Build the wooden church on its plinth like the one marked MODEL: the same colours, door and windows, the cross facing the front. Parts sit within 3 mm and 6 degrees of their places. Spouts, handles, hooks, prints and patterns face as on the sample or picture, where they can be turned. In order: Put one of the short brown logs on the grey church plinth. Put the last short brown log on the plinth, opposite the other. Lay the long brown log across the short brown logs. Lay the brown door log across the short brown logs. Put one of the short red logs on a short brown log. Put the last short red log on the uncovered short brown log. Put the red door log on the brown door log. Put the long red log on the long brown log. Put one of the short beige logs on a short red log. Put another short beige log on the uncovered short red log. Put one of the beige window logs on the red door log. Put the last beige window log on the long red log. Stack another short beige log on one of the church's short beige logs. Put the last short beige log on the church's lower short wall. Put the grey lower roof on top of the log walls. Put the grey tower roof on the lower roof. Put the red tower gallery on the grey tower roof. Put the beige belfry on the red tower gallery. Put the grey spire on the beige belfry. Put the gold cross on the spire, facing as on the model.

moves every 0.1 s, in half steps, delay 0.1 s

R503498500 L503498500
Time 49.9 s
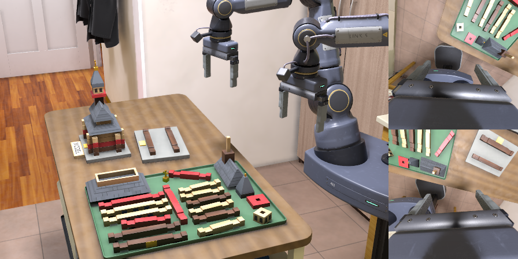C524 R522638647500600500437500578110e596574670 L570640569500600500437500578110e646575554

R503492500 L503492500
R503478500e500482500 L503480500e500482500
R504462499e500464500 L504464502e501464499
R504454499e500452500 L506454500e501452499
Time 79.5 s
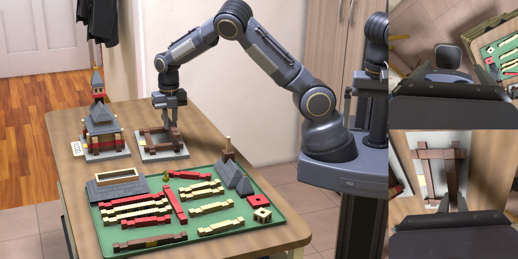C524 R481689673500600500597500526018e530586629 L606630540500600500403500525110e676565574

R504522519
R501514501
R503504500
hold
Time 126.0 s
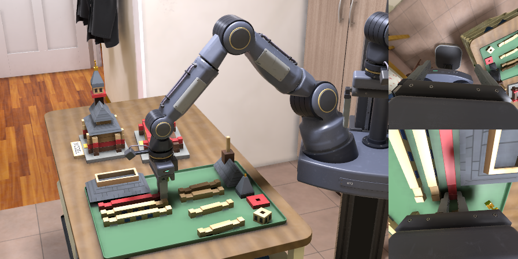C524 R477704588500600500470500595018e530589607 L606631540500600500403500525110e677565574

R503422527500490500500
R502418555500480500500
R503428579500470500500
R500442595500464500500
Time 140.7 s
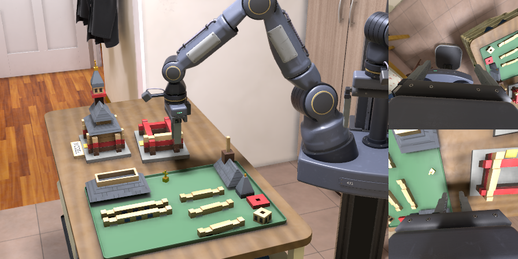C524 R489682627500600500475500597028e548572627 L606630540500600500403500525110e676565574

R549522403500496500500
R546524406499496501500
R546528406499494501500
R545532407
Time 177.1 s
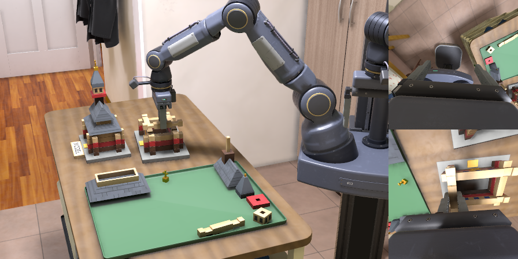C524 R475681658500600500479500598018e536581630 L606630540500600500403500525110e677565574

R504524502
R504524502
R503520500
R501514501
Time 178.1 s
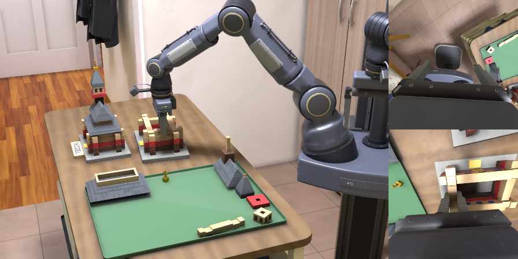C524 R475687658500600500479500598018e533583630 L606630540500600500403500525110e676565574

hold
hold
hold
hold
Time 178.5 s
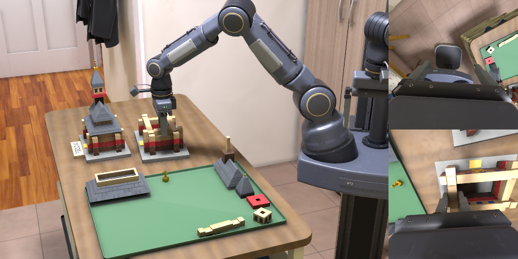C524 R475687658500600500478500598028e533583630 L606631540500600500403500525110e676566574

hold
hold
R501482501
R501466499
R509450483
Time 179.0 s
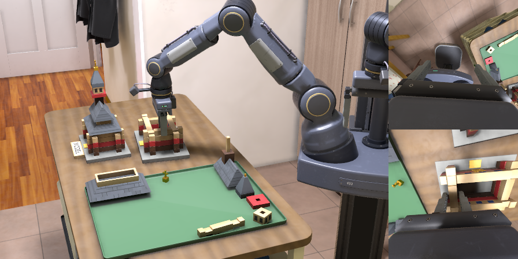C524 R475686658500600500478500598028e533583630 L606630540500600500403500525110e677565574

R520448463
R531458433499496499500
R540474408499494499500
R544490397500494500500
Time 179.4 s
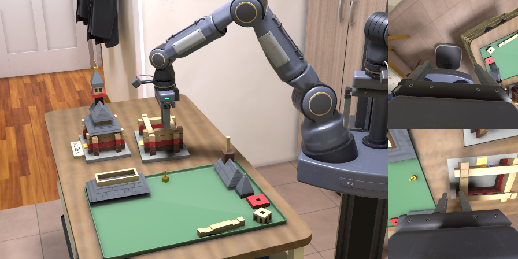C524 R480676645500600500476500597028e543575628 L606630540500600500403500525110e677565574

R545498393500494500500
R544504394500494500500
R544508394500494500500
R545510393500494500500
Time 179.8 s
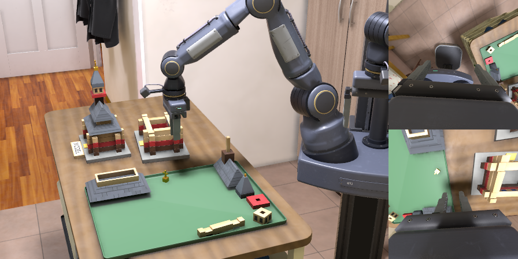C524 R489677623500600500472500596028e551570626 L606630540500600500403500525110e676566574

R545514396499494499500
R547516397499494499500
R545518396499494501500
R545518393499494501500
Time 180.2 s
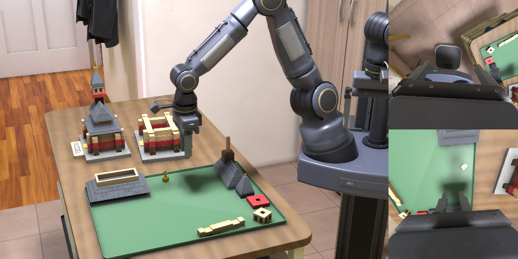C524 R496680604500600500468500595028e552570625 L606630540500600500403500525110e676566574

R544520397500494500500
R544522397500494500500
R545522396
R545524398499496499500
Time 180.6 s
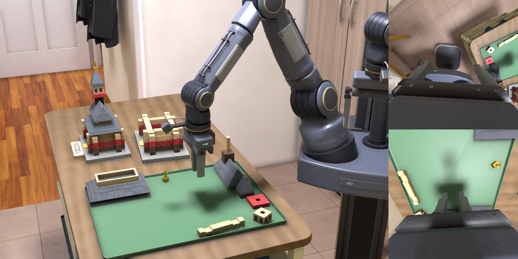C524 R506685579500600501465499594028e549572616 L606631540500600500403500525110e676565574

R545526398499494499500
R544528397499492501500
R541528400499494501500e484526439
R538530411499496501500
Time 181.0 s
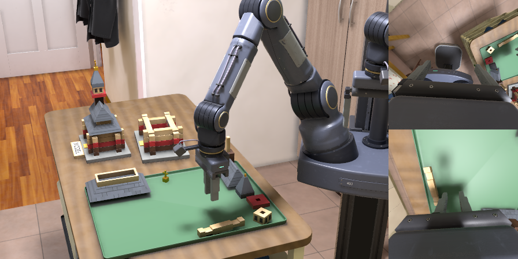C524 R513691561500600500461500592028e547575607 L606630540500600500403500525110e676565574

R531530430500496500500
R520530457
R508526485
R503516500
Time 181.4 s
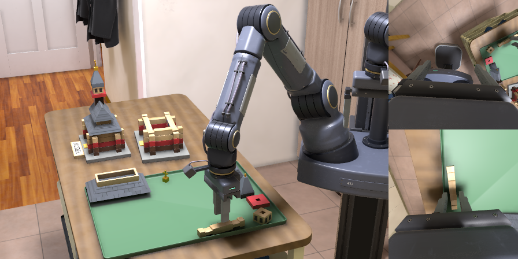C524 R518698548500600501459499591028e544581594 L606631540500600500403500525110e676565574

hold
hold
hold
R503506503
R503514503
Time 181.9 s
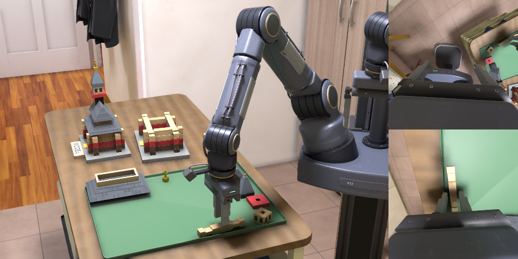C524 R518699548500600500459500591028e544582594 L606630540500600500403500525110e676565574

R503518503
R503514500
R501512501
R501510501
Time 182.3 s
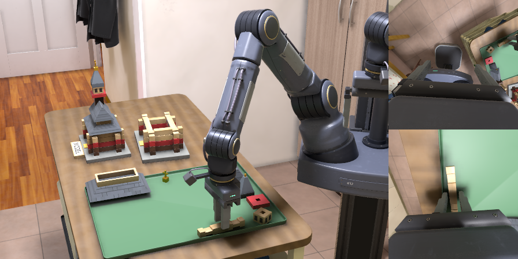C524 R518702548500600500459500591028e543584592 L606631540500600500403500525110e676565574

hold
hold
R501498501497500500480
hold
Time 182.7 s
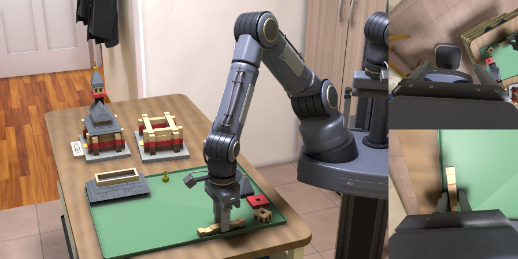C524 R518704548500600500459500591028e542584592 L606631540500600500403500525110e676565574

R501498501500500500500
R503498500
hold
hold
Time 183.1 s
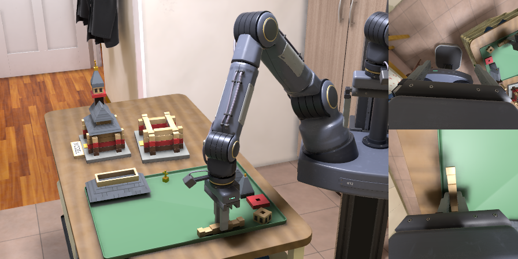C524 R518704548500600500459500591018e542584592 L606630540500600500403500525110e676565574

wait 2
R503484503
R501466504
R498438515500502500500
R492422532
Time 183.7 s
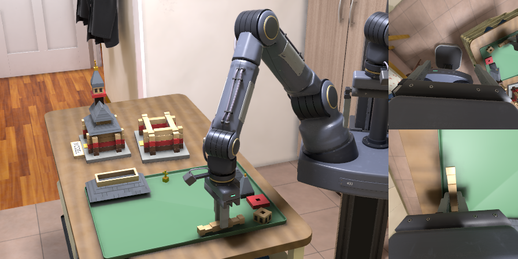C524 R518699548500600500459500591018e544581596 L606631540500600500403500525110e676565574

R482424560500502500500
R471434584500504500500
R466448599
R466458605500504500500
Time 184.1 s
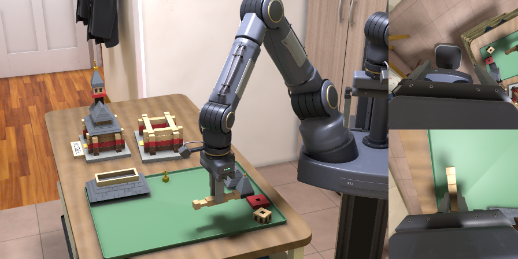C524 R513685562500600499461501592018e549573611 L606631540500600500403500525110e676565574

R466470605500504500500
R463472608500506500500
R465476606
R465480606503504500500
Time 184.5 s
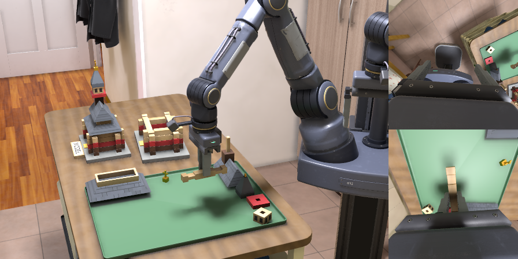C524 R506679583500600499464501593018e553569623 L606630540500600500403500525110e676565574

R463482608503504500500
R462484609501506501500
R463486610
R465488609500504500500
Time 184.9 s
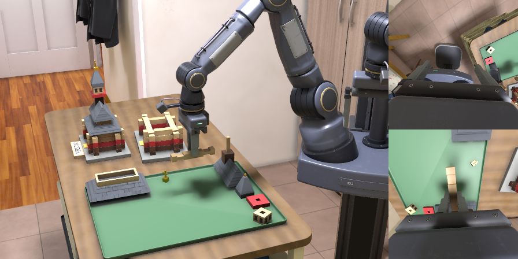C524 R499676602500600500466500594018e556568627 L606631540500600500403500525110e676565574

R463488610500506500500
R463490610
R462492612501504501500
R463494608501504501500
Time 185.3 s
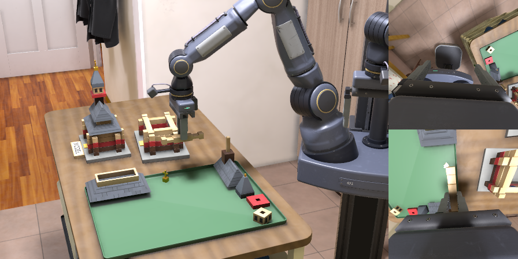C524 R490674628500600499470501595018e553569628 L606630540500600500403500525110e676565574

R465494609500506500500
R465496609
R463498610501504501500
R463500608501504501500
